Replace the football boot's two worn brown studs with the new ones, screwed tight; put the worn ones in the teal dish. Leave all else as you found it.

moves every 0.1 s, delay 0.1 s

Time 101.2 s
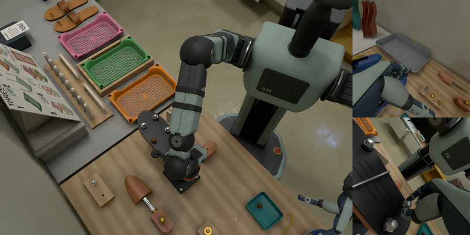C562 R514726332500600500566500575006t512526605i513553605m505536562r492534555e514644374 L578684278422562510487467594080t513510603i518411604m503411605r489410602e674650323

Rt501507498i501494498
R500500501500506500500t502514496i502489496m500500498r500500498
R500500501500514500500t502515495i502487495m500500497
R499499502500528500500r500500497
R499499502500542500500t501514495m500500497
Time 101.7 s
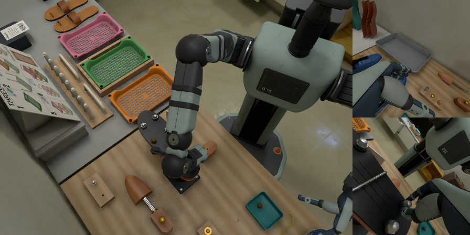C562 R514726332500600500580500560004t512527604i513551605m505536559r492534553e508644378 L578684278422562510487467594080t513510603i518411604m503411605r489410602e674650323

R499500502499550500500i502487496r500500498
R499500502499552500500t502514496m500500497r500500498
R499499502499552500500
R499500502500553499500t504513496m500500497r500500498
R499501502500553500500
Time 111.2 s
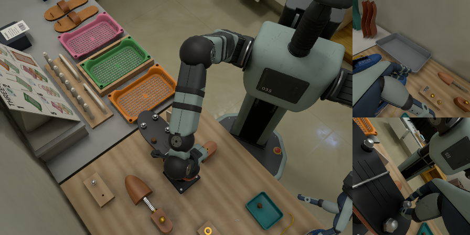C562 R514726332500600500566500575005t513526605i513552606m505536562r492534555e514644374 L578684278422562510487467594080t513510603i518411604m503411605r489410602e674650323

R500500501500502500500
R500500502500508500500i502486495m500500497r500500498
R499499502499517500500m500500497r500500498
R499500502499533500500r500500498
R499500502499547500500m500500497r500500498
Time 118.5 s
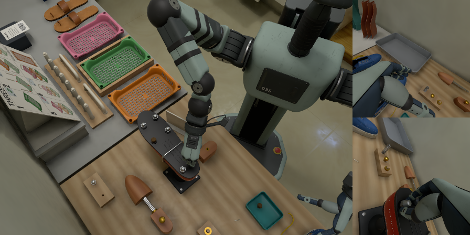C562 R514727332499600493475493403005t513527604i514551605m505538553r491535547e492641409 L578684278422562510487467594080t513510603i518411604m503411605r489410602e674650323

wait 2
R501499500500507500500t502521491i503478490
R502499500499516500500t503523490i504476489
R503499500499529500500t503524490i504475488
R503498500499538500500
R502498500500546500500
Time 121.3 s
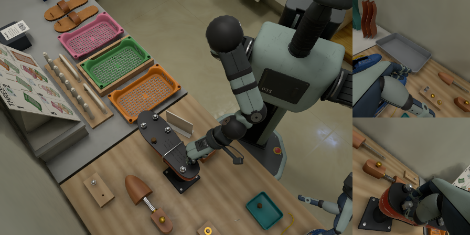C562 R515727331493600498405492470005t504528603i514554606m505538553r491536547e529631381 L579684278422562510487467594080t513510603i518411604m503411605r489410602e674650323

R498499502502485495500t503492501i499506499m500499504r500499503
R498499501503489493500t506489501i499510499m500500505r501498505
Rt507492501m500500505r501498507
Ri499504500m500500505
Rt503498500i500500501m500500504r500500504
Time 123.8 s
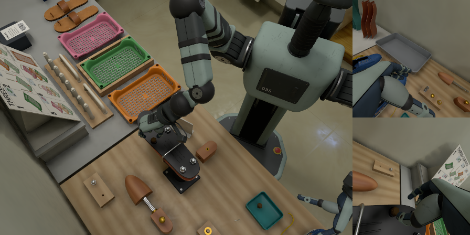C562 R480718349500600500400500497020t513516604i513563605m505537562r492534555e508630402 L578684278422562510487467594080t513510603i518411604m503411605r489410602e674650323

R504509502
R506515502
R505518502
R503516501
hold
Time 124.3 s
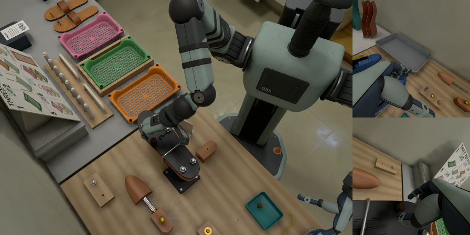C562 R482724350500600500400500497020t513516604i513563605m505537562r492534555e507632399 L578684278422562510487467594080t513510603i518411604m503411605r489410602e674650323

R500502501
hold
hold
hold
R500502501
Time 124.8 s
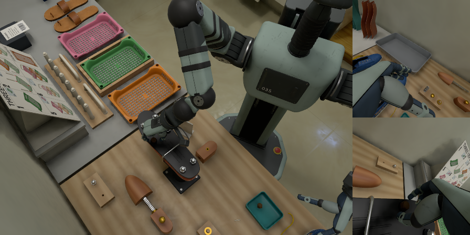C562 R482725350500600500400500497020t513516604i513563605m505537562r492534555e507632398 L578684278422562510487467594080t513510603i518411604m503411605r489410602e674650323

R500505501
R500506501
R500506502
R501505502
R501505501
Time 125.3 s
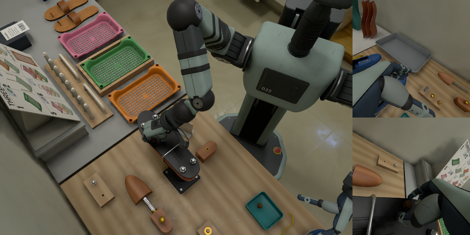C562 R482728350500600500400500497020t513516604i513563605m505537562r492534555e506633397 L578684278422562510487467594080t513510603i518411604m503411605r489410602e674650323

R500499501
Rt500499501
hold
R500500501
hold
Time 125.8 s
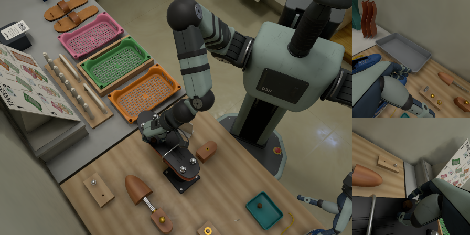C562 R482728350501600500400501497021t513516605i513563605m505537562r492534555e506633397 L578684278422562510487467594080t513510603i518411604m503411605r489410602e674650323

hold
R498499502500499504500t500503500i500498500
R497498504500499508500t500505500i500496500
Rt500506500i500496500
R499499502t500505500i500496500
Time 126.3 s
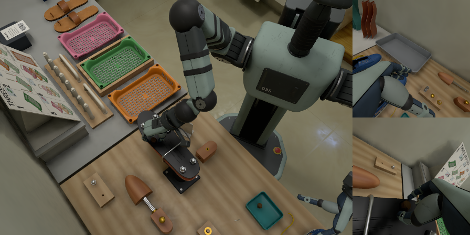C562 R481727351494600500400494496015t513520605i513560605m505537562r492534555e508633395 L578684278422562510487467594080t513510603i518411604m503411605r489410602e674650323

Rt500505500i500496500
Rt500504500i500496500
Rt500499500i500495500
Ri500495500
Rt500499499i500495500
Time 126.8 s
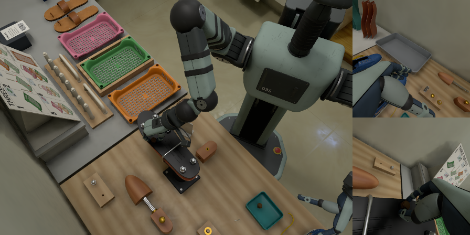C562 R481727351494600500400494496010t513522605i513553605m505537562r492534555e508633395 L578684278422562510487467594080t513510603i518411604m503411605r489410602e674650323

Ri500495500
Ri501495500
Rt500501500i500499500
Rt501512498i502489496m500500499r500500499
Rt502523493i504479490m500500497r500500497
Rt503528488i505473485
Rm500500497
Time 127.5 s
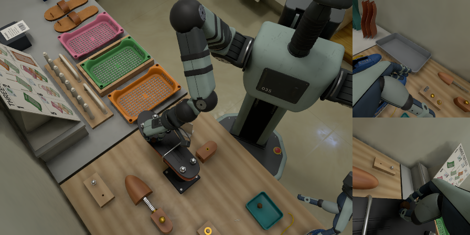C562 R481727351494600500400494496005t512525604i513549605m505537560r492534554e508633395 L578684278422562510487467594080t513510603i518411604m503411605r489410602e674650323

Rt504527488i506473485m500500497r500500498
Rt504527489r500500498
Rm500500497r500500498
hold
R501499501499499501500m500500498r500500498
R500499501499491501500m500500498
R500500501500481500500
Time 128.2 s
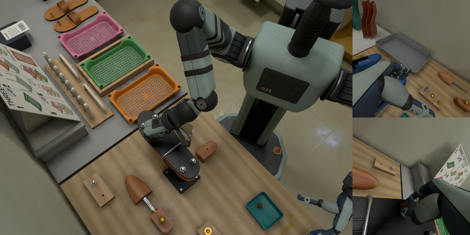C562 R481727351493600499401493492004t512525604i513548605m506537555r492534549e507633396 L578684278422562510487467594080t513510603i518411604m503411605r489410602e674650323

R499500501501473500500m500501498r500501498
R499500501501469500500
R499500501500469500500
R499500500500472500500t498527488r500501499e471517543
R500500500500476500500
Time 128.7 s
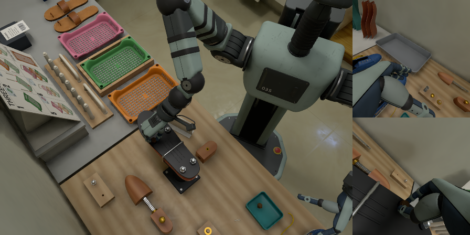C562 R481727351495600496417493445004t520526604i513548605m506538553r492535547e496636416 L578684279422562510487467594080t513510603i518411604m503411605r489410602e674650323

R500500500500481500500t494526488r500501499
R500500500500484500500
R501500499500487500500t491525489
R501500499500489500500
R501500500500492500500t489525489
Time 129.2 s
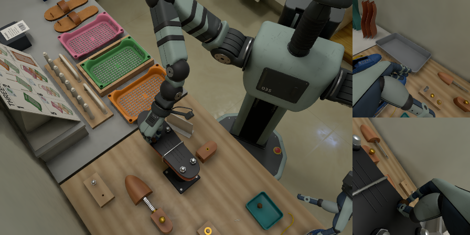C562 R481727351496600494435493424003t522527603i513548605m506538553r492536546e489644429 L578684279422562510487467594080t513510603i518411604m503411605r489410602e674650323

R501500500500495500500
hold
Rt488525489i505472485
hold
hold
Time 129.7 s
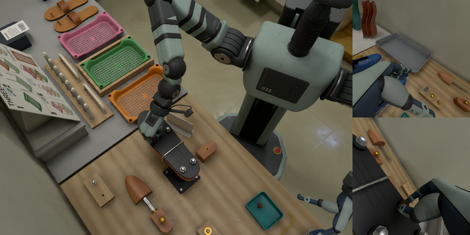C562 R481727350496600494438493422004t519526604i513549605m506538553r492536546e488645431 L578684279422562510487467594080t513510603i518411604m503411605r489410602e674650323

R500501501501496500500
R499501501501493500500i505471483
R498501503
Rt506526490i504474485
hold
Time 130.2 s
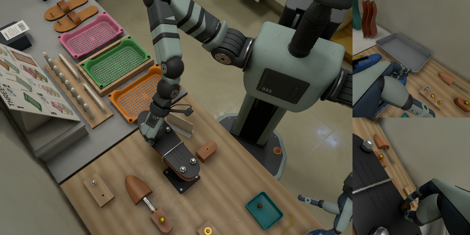C562 R482727349497600493444492417003t504526603i515546605m506538553r492536546e486648433 L579684278422562510486467593080t513510603i518411604m503411605r489410602e674650323

R497501505501500500500t510526490
hold
hold
R497501505502494500500t510524490i503477487e490517508
R497501505503485499500t510521493i503480490e480539518
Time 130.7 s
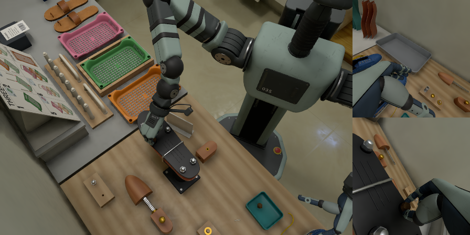C562 R482727349497600494447493415004t505526603i515547605m506538553r492536546e485650435 L579684278422562510487467593080t513510603i518411604m503411605r489410602e674650323

R497502505503474499500t510519494i502482492e475560525
R497502504503465499500t509517495i502483493e479563521
R498502504504458499500t506516495i502484493e487547509
R500503503504451499500t504514495i502484493
R501503502504447500500t501513496i503484494
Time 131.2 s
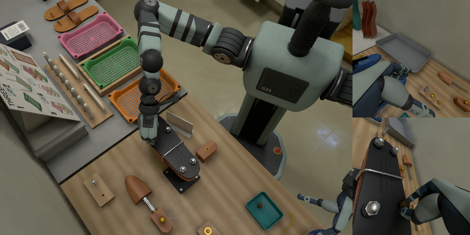C562 R481726350500600496509496400005t515526604i513549605m506538553r492536546e477673443 L578684279422562510487467594080t513510603i518411604m503411605r489410602e674650323

R501502503504445501500t499513496
R502502503503444501500t498512496i503485494
R502502503503444500500
R502502503502444500500
R502502503502444500500
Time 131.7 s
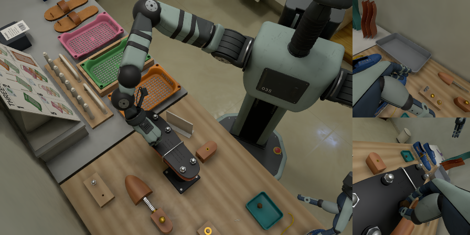C562 R482727350499600499588500453005t514526604i514550606m506538553r492536546e480657422 L578684278422562510486467594080t513510603i518411604m503411605r489410602e674650323

R502501502501444500500
R501501501502445500500
R501502502502445500500
R500502502501444501500
R500501501501449501500
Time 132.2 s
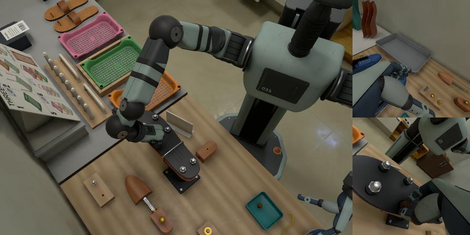C562 R482727351501600499588500548006t513525604i514549605m506538553r492536546e498644389 L578684278422562510487467594080t513510603i518411604m503411605r489410602e674650323

R500501501501463501500
R499501501501478501500
R499501501501490501500t499512497
hold
hold
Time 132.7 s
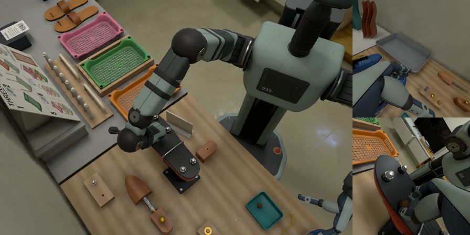C562 R482727351501600500564500577006t514525604i514549605m506538553r492536546e509643379 L578684278422562510487467594080t513510603i518411604m503411605r489410602e674650323

Ri501486495
Rt500507498i501491497
R500501501500499501500t500501500i500498500
Rt500499500i501500500
R501501501501501500500i501500500
R500501501501505500500t500499500i500501500
R499500501500511500500t500499500
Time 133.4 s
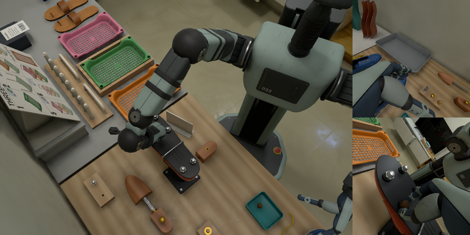C562 R482727351501600500564500576008t514523604i514551606m506538553r492536546e508643380 L578684278422562510487467594080t513510603i518411604m503411605r489410602e674650323

R499500501500521500500t500496500i500504500
R499500501500536500500t500495500i500509499m500500502r500499504
R499500502500547500500t499497500i499509499m500498506r500498505
R499500503500552500500m500498506r500498506
R500499503500553500500i499501500m500499506r500499505
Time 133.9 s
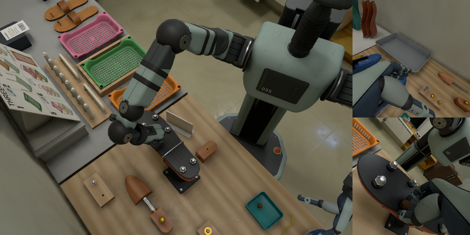C562 R481727351500600500595500530016t513519604i514560605m506537557r492534550e493645397 L578684278422562510487467594080t513510603i518411604m503411605r489410602e674650323

R500499502500553500500m500500504r500500504e476507555
R500499501500552500500
R500500501499552500500
R501500501499552500500
R500500501499553500500m500500501
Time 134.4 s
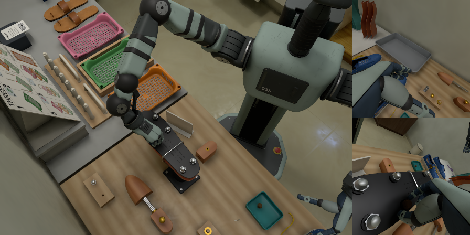C562 R481727351500600500580500440016t513519604i513560605m506536562r492534555e485649427 L578684278422562510487467594080t513510603i518411604m503411605r489410602e674650323

R501500500500547500500e490526541
R501499501500533500500e480548532
R500499502500521500500e482546520
R498500502500516500500e490529510
R500500501500515500500
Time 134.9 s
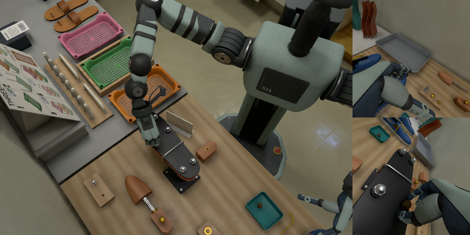C562 R481727351501600500529500404016t513519604i513560605m506536562r492534555e478666441 L578684279422562510487467594080t513510603i518411604m503411605r489410602e674650323

R502499501500514501500e497510503
R502499502500514501500
R501500501500520500500e497510499
R500500501500535500500e496508493
R500500501500546500500t500503500i500499500e497496482
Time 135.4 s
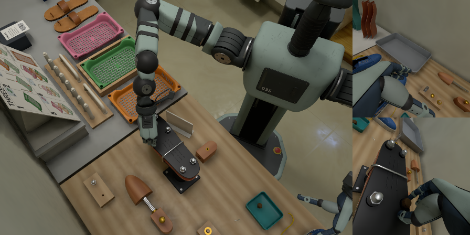C562 R481727351501600500496500400016t512519604i513560605m506536562r492534555e477672442 L578684279422562510487467594080t513510603i518411604m503411605r489410602e674650323

R501499500500549501500t500505500i500496500e501475469
R502498499499546501500
R502498499499535501500t500505500i499496500
R501498500499522500500t500504500i500496500
R500499501499511500500t500504500i500496500
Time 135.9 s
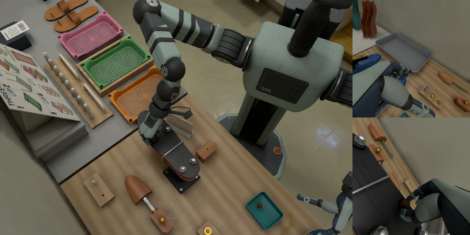C562 R481727350500600500430500429008t512525605i513556605m506536562r492534555e480657426 L578684278422562510487467594080t513510603i518411604m503411605r489410602e674650323

Rt501499500i501496500
Ri501496500
Rt500503499i500499500
R501500501500498500500t500510497i500495498m500500499r500500499
R502500501501491500500t501515496i501490497m500500497r500500497
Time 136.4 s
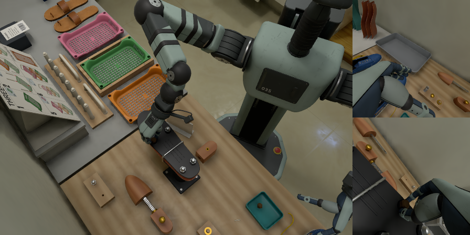C562 R481727351500600500426500433007t512524605i513552605m506536562r492534555e480656425 L578684278422562510487467594080t513510603i518411604m503411605r489410602e674650323

R501500502501482500500t502516495i502488495
R500501502501468499500m500500497
R500501502500457499500i502487495m500500497r500500498
R501501501500449499500t500513496i502487496r500500498
R502501501501445499500t499512496m500500497r500500498
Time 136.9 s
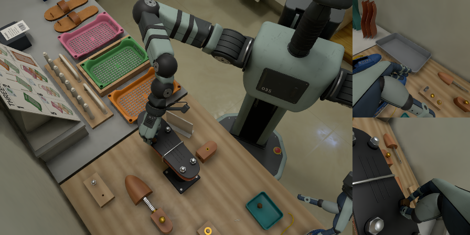C562 R481727351500600500468500405003t514529604i513553605m506536558r492534551e476673441 L578684279422562510487467594080t513510603i518411604m503411605r489410602e674650323

R503501502501442500500e497511500
R503501502501441500500m500500497r500500498
R503501502501441499500
R504500502501441499500
R504500503501441499500t501510497m500501498r500501499
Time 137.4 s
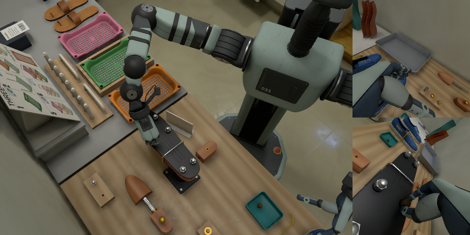C562 R481727350500600499564500423003t512529604i513554605m506536554r492534549e476667431 L578684278422562510486467594080t513510603i518411604m503411605r489410602e674650323

R504500503501441500500
R504500501501441500500e533454422
R503500501501442501500i503485495r500501499e546457421
R502500502501442501500t503513496
R502500503501442501500
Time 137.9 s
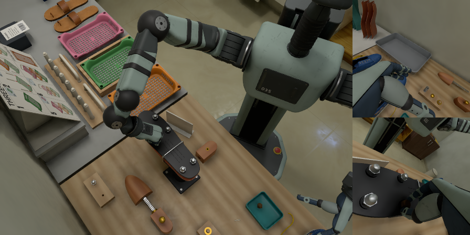C562 R481727350500600499599500517004t511527604i513552605m506537553r492535548e493647395 L578684278422562510486467594080t513510603i518411604m503411605r489410602e674650323

R501500502501452501500
R501500503501466501500
R500500503501482501500
R500500503501493501500
hold
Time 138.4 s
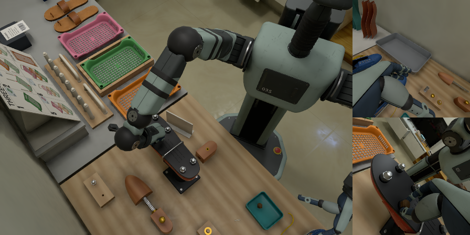C562 R482727351501600500570500572005t512527604i514551605m506537553r492536547e507643381 L578684278422562510487467594080t513510603i518411604m503411605r489410602e674650323

hold
R500500502500500500500t502510497i500492497
R500500501500499500500t501502500i500498500
R500500501500500501500t500499500i500501500
R500500501500504501500
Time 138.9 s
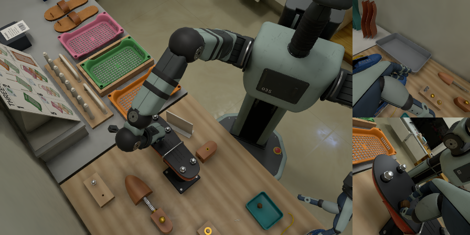C562 R482727351501600500568500573006t511526605i513552605m506537553r492536547e507643380 L578684278422562510487467594080t513510603i518411604m503411605r489410602e674650323

R500500501500510500500t500499500i500501500
R500500501500519500500i500501500
R499500501500535500500t500496500i500504500
R499500502499549500500t501493500i500507500m500499504r500499503
R499500503499556499500t502494500i500507500m500499506r500498505
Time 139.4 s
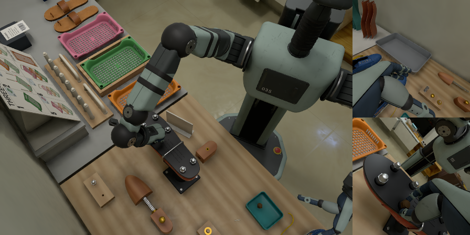C562 R482727350500600500591500542011t511523605i514555605m506537553r492536547e495644393 L578684278422562511487467594080t513510603i518411604m503411605r489410602e674650323

R499499503499558499500t501497500i499503500m499499507r500498505e467509562
R500499502500558500500m499500505r500499505
R501499501500558500500t500501500m500500504
R501499501500558500500m500500502e486517562
R500500501499556500500r500500501
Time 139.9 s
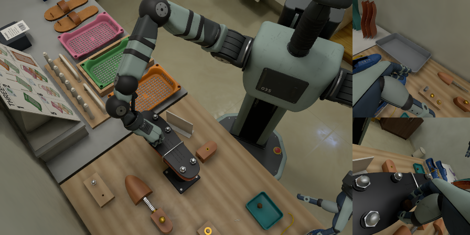C562 R481727351500600500583500444016t512519605i513560605m505536561r492534554e484650426 L578684279422562510487467594080t513510603i518411604m503411605r489410602e674650323

R500500501499544500500m500501501
R501500500500530500500r500500501e495517523
R501500500500523500500e487534518
R500499501500521500500e486537516
R499499502500521501500e491528510
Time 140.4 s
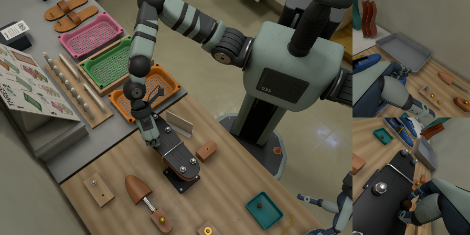C562 R482727350501600500531499405016t512519605i513560605m505537562r492534556e479664441 L578684278422562510487467594080t513510603i518411604m503411605r489410602e674650323

R500500502500530501500e494521505
R502500501500545501500t501501500e495512496
R502499501500552501500t501505500i500497500e496498483
R501499501500552501500t501506500i500496500e500479468
R501499499499546500500t500506500i500496500
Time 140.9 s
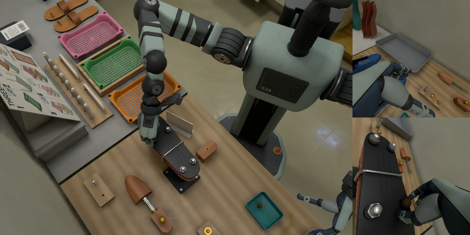C562 R481727351500600500471500404014t512521605i513559605m505537562r492534556e477669440 L578684279422562510487467594080t513510603i518411604m503411605r489410602e674650323

R501498498498535500500t500505500i500496500
R501498500499523500500t500505500i500495500
R501499501499511500500t500500499
Ri501495500
Rt502507498i501496498
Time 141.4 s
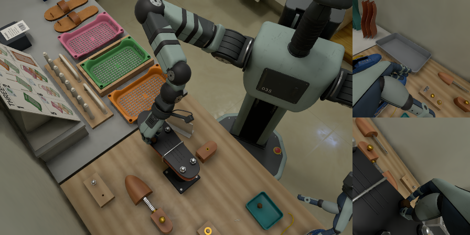C562 R482727351500600499426500433007t512525605i513554606m505537562r492534556e481655425 L578684278422562510487467594080t513510603i518411604m503411605r489410602e674650323

Rt502511498i501493498m500500498r500500498
R501500501501498500500m500500497
R501499501501491500500t501511497i501493498r500500497
R500500501500480500500t501511497i501491497m500500497
R500501501500467500500t501512496i501489496r500500498
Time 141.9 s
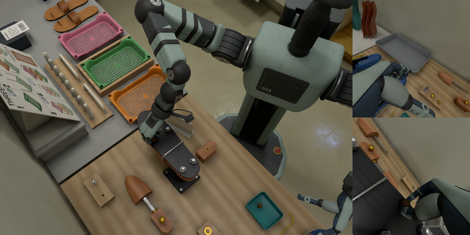C562 R482727351500600500432500427004t512528604i513553605m505537560r492534553e479659430 L578684278422562510487467594080t513510603i518411604m503411605r489410602e674650323

R500501502501457499500t501513496i502488496m500500497r500500498
R501501502501449499500t501514496i502487496r500500498
R502501501501444499500i502485495m500500497r500500498
R502501501500441500500
R503501501500441500500t500512496m500500498r500501498
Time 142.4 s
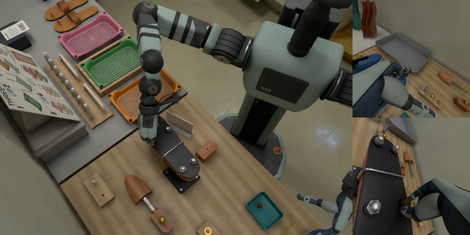C562 R481727350500600500509500400003t513529604i513554605m506537556r492534550e476675441 L578684279422562510487467594080t513510603i518411604m503411605r489410602e674650323

R503501502501441500500
R503500502501441500500m500501498r500501498e504465452
R504500502501441499500
R504500502501441499500
R504500501501441500500i503485495r500501499e534457421
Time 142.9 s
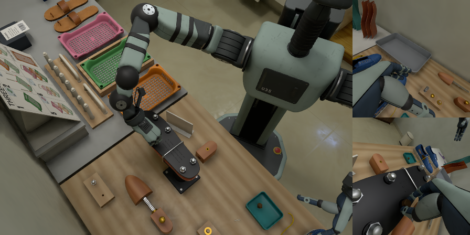C562 R481727350500600499591499458004t511529604i513553605m506538553r492535548e479657417 L578684278422562510486467594080t513510603i518411604m503411605r489410602e674650323

R504500500501442501500e546460421
R503499501501441501500e552470427
R502500502501442501500t502515495
R502500502501453501500
R501500502501468501500
